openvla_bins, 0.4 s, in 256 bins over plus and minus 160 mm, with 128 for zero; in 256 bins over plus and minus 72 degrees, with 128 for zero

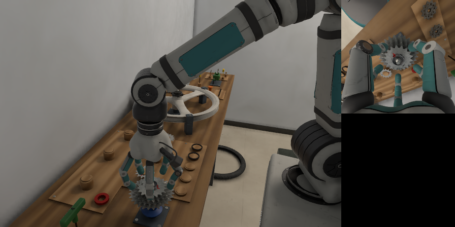R -49 170 638, -2 90 44, -96 -14 25, 82, tips 0 -49 147, 47 -15 146, 29 39 146, -29 40 147, -46 -15 146. Camera 553, 2 -90 -44

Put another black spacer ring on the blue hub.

139 105 139 128 126 132 102 128 136 128 120 131 128 123 121 128 133 121 128 135 130 128
